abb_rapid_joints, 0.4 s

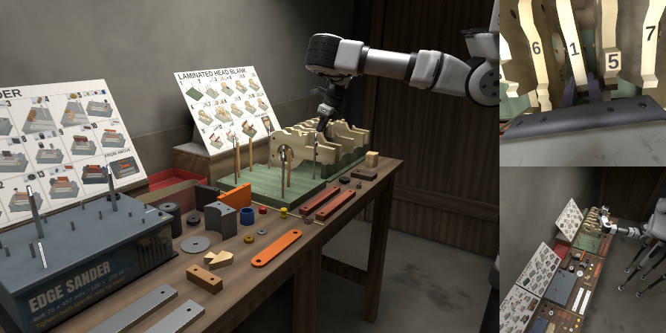R joints -26 101 103 104 103 75 -91, 772 -192 932, 34 6 -94, 17 -99 0, 18. Torso joints 687. Base. Camera 110 920 1248, 64 -69 -33, -74 -67 -2
MoveAbsJ [-26.0,100.7,102.5,103.7,103.2,74.6,-90.6], vmax, fine, tool0;
g_MoveTo 17.8;
Set_torso [687.3];
Set_base [0.0,0.0,0.0];

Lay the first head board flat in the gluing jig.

MoveAbsJ [-32.2,106.4,93.5,108.1,96.5,76.7,-88.7], vmax, fine, tool0;
g_MoveTo 0.0;
Set_base [0.1,0.1,0.0];
